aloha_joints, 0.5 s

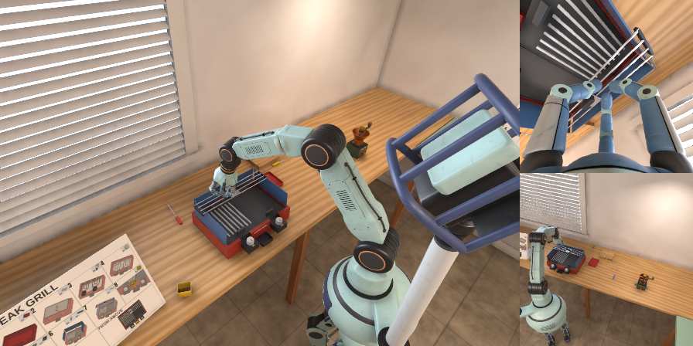R joints 24 28 89 1 44 2, 550 -248 213, 22 -12 -97, 87 -42 26, 13, tips 0 -16 145, 12 7 144, -12 7 145. Torso joints 317. Base. Camera 306 664 1103, 8 -76 -64, -99 -14 4
[0.418, 0.495, 1.545, 0.010, 0.774, 0.032, 0.09, 0.000, -0.016, 0.145, 0.012, 0.007, 0.144, -0.012, 0.007, 0.145, 0.317, 0.000, 0.000, 0.000]

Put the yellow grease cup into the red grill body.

[0.139, 0.465, 1.671, -0.170, 0.603, 0.100, 0.16, 0.000, -0.019, 0.147, 0.016, 0.010, 0.146, -0.016, 0.010, 0.146, 0.317, 0.000, 0.000, 0.000]
